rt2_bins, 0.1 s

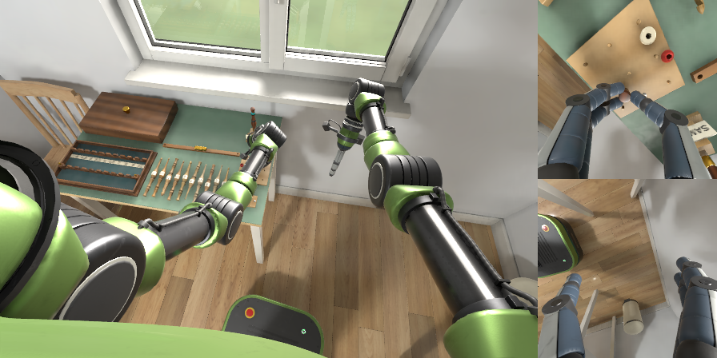R 681 -56 166, 9 1 -100, 99 -14 9, 126, tips 0 -75 146, 12 74 147, -12 74 147. L 652 231 35, 0 0 -100, 53 85 0, 7, tips 0 12 145, 12 -12 146, -12 -13 146. Camera 100 20 913, 48 15 -86, 29 -96 0

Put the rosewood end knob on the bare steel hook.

0 128 128 128 128 128 128 0 128 128 128 128 128 128 128 128 128 123 127 140 128 128 132 255 128 128 128 128 128 128 128 128 128
